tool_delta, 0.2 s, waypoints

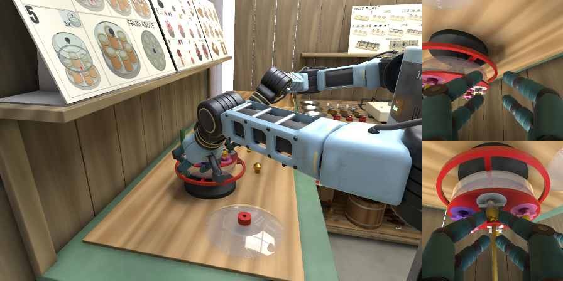R 41 275 712, -65 74 -15, 22 -1 -98, 13, tips 18 -15 131, 19 14 132, -19 11 131, -19 -11 131. L -46 281 568, -29 74 61, -90 0 -43, 24, tips 18 20 131, 19 -20 131, -19 -20 131, -19 21 131. Base. Camera 427, 0 36 93, 100 1 0

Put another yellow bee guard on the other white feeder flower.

R499516502500500500496t500502500i500498499m500501500r500500500 L500500500500500500499t500500500i500500500m500500500r500500500 B500500500
